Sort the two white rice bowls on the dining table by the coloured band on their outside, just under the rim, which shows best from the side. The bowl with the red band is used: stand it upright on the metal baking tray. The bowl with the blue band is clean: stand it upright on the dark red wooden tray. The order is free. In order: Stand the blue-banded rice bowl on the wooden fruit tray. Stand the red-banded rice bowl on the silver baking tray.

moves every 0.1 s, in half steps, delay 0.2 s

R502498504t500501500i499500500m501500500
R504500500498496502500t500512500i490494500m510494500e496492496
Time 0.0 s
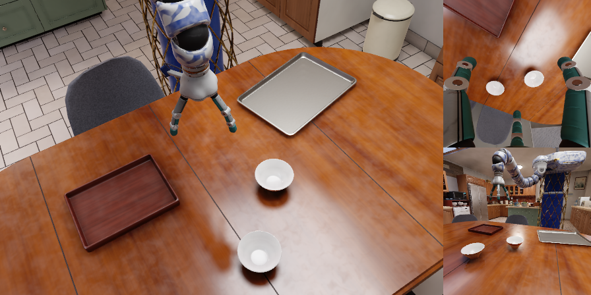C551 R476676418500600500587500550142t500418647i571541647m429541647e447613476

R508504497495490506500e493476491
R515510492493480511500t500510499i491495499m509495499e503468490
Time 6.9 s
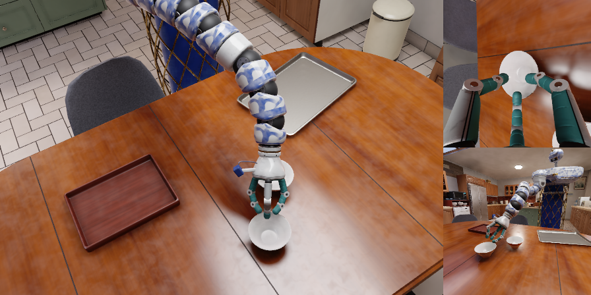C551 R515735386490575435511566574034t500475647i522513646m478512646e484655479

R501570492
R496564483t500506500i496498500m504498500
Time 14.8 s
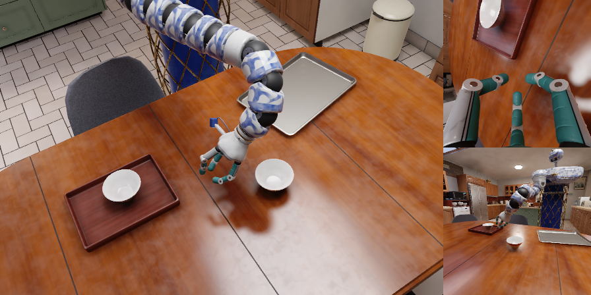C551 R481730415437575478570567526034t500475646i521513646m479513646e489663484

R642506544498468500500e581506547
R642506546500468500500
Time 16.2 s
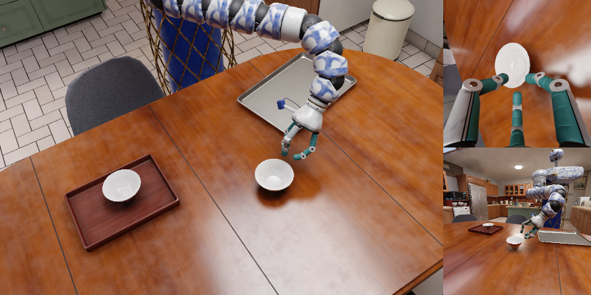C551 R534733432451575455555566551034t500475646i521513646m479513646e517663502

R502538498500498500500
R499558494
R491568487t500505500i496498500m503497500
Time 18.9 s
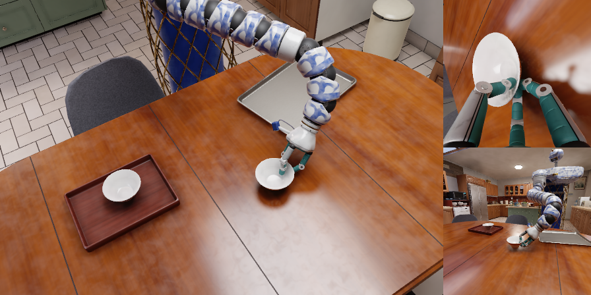C551 R531750428452575455555566551000t500490645i503503645m497503644e517672499

R539418563500508500500e527450531
R559438591500512500500e550442538
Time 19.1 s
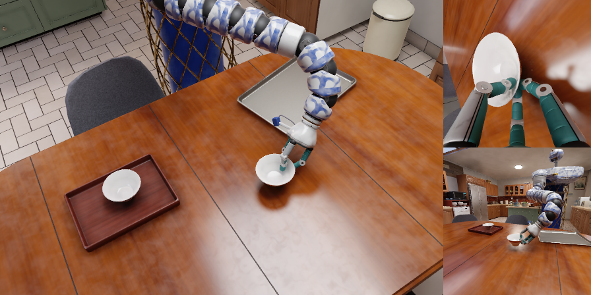C551 R532743430452575455555566551000t500490645i503503645m497503644e516668500

R568462614500514502500e571434548
R571480626500516502500
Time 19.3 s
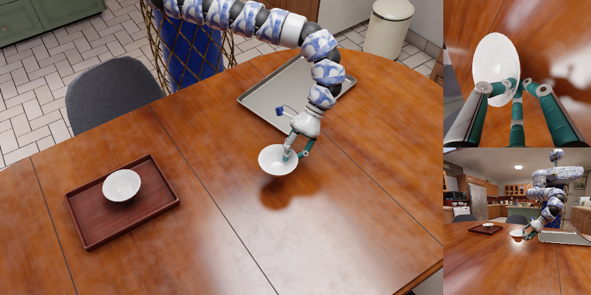C551 R536738436451575456557566549000t500490645i503503645m497503644e519664503

R568490632500516502500
R566498636500518500500
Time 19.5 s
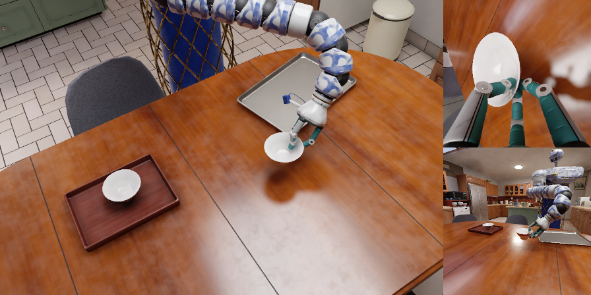C551 R541736445449575458558566547000t500490645i503503645m497503644e525659507

R559500639500518500500
R557500639500518502500
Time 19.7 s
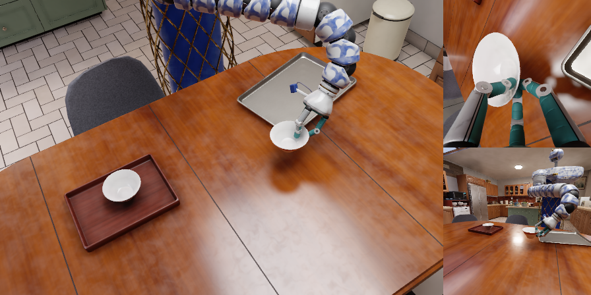C551 R546736456447575461561566544000t500490645i503503645m497503644e529659513

R553498641500518502500
R551498640500518502500
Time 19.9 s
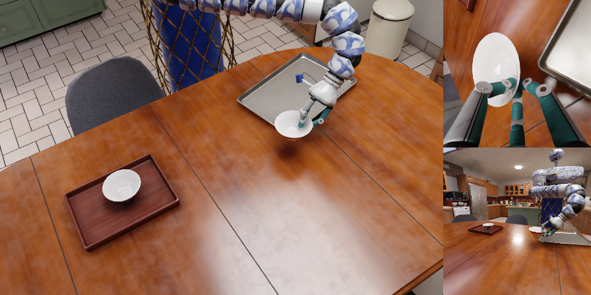C551 R551736467445575463563566541000t500490645i503503645m497503644e533661520

R543500641500518502500
R539498639500518500500
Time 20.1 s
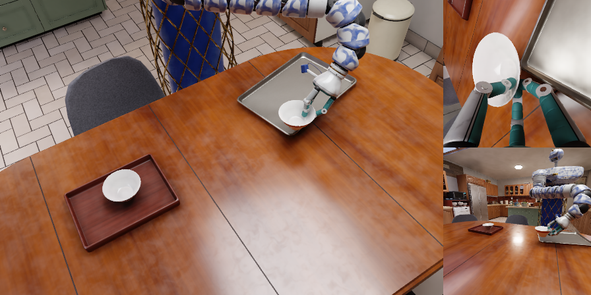C551 R555736478443575466565566538000t500490645i503503645m497503644e538661526

R536496635500518500500
R530496630500518500500
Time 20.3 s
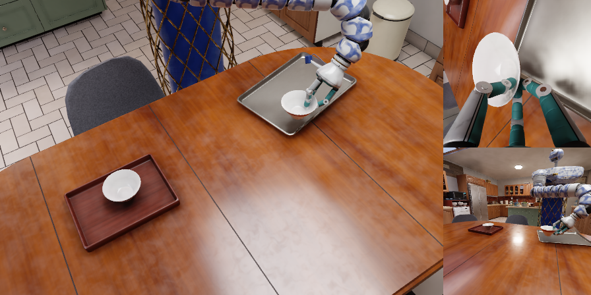C551 R558736490442575468566566535000t500490645i503503645m497503644e542658531

R526500632502520500500t500526482
R526498636502520500500
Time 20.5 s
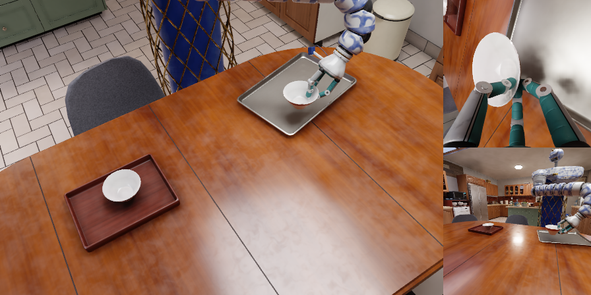C551 R561736500440575471568566532000t500490645i503503645m497503644e546655535

R522508629500518500500
R516526616500516500500
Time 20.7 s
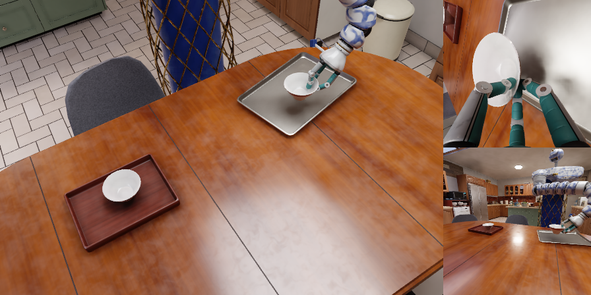C551 R563736511439575475570566528000t500490645i503503645m497503644e549652540

R507542585
R503550551502508500500
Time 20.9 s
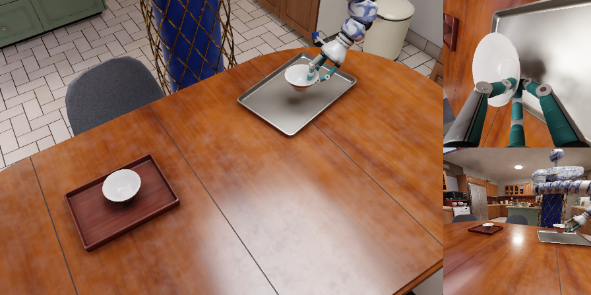C551 R564737521438575477571566525000t500490645i503503645m497503644e552652545

R500542522
Re569438532
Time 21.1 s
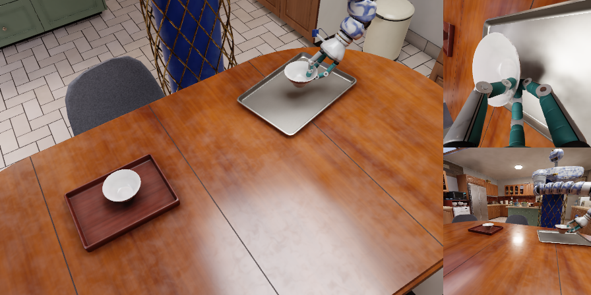C551 R565742526437575479571566523000t500490645i503503645m497503644e553655547

hold
R500498504
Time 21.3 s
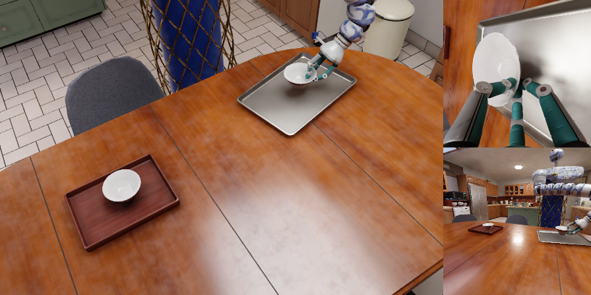C551 R565745527437575480571566523000t500490645i503503645m497503644e554657548

R499492510
hold
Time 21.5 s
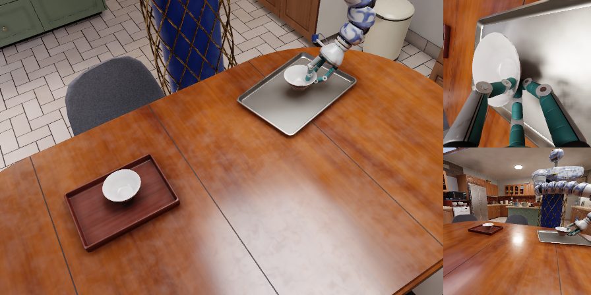C551 R565746526436574479571567523000t500490645i503503645m497503644e559651550

hold
R500496500
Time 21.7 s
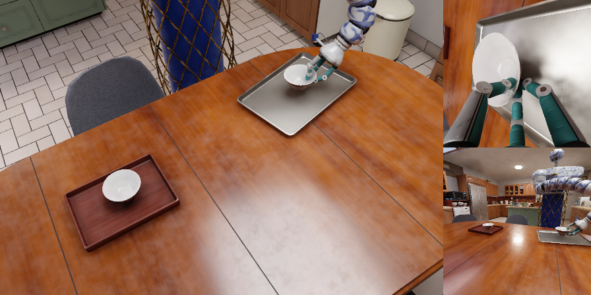C551 R564745527437575480571566523000t500490645i503503645m497503644e561647551

R500500500
R500508502
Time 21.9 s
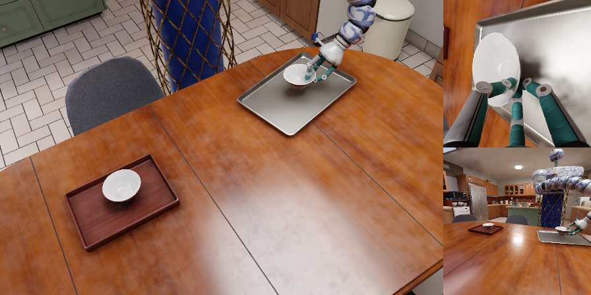C551 R565745527437575480571566523000t500490645i503503645m497503644e562647551

R500518502
R500522502
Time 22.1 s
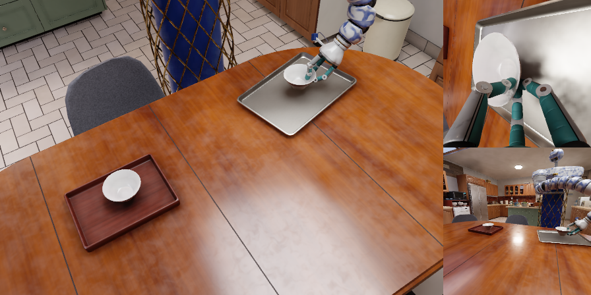C551 R565746527437575480572566523000t500490645i503503645m497503644e562647551

R500522500
R498520502
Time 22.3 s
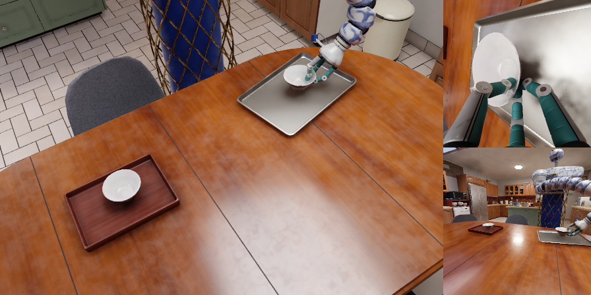C551 R565747527437575480572566523000t500490645i503503645m497503644e562649551

R498516502t500519488i476485479m523486481
R498512502t500506497i492495495m507496495
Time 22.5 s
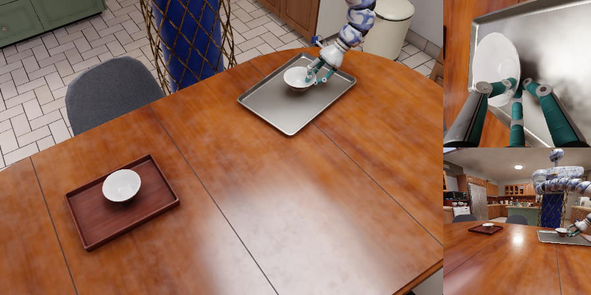C551 R565749527437575480572566523000t500490645i503503645m497503644e561651551

Rt500499500i501501500m499501500
Rt500497500i503502500m497502500
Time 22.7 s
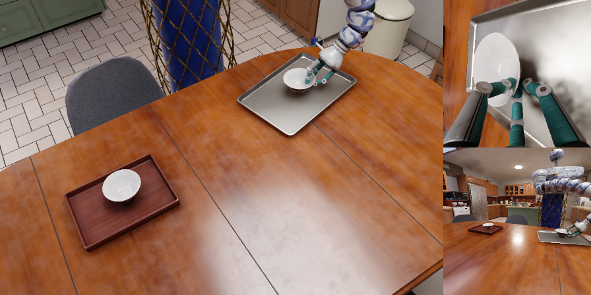C551 R565750527437575480572566523000t500490645i503503646m496503645e561652551

Rt500495500i506503500m494503500
Rt500484500i519509500m483508501
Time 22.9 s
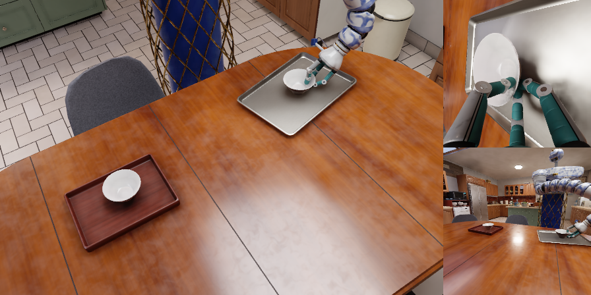C551 R565751527437575480571566523000t500488646i504504646m495504645e561653551

Rt500487501i516508501
Rt500493501m489506502
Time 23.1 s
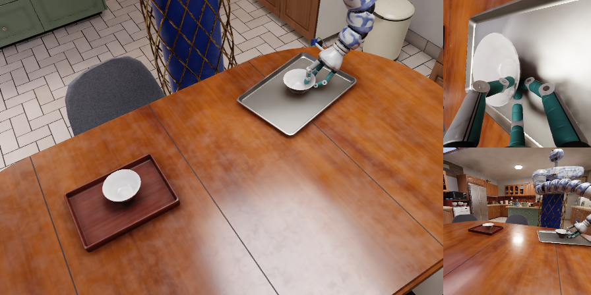C551 R565751527437575480571566523012t500482646i510507646m489507645e561653551

hold
hold
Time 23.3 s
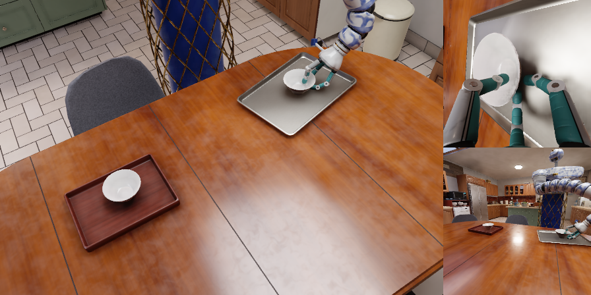C551 R565751527437575480571566523032t500474646i520512646m480511646e561653551

hold
R498500502
hold
R498500500
hold
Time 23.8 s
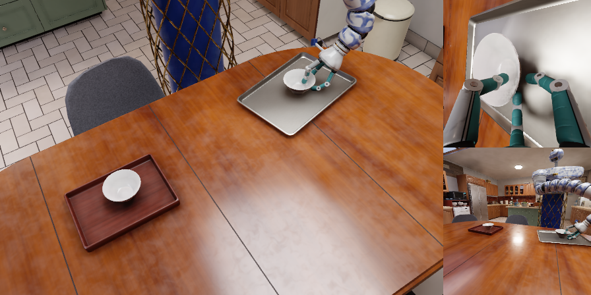C551 R565751527437575480571566523034t500475647i522513647m479512647e561653551

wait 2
R508480505t500493500i506503500m494504500e513484511
R517460508t500485500i513507500m486508500e522462517
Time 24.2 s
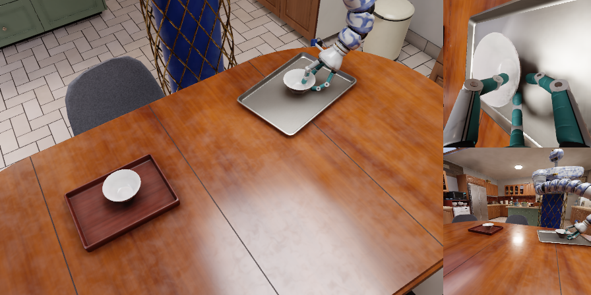C551 R565751527437575480571566523034t500475647i522513647m479512647e561653550

R525430509e524442519
R529406509e522430518
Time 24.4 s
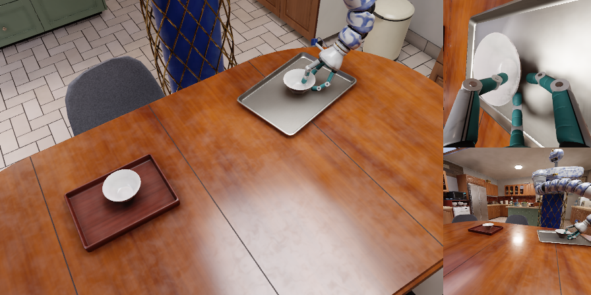C551 R566749527437575480571566523046t500468647i527516647m473516647e563651552

R525388507498500500500i504502500
R520378504
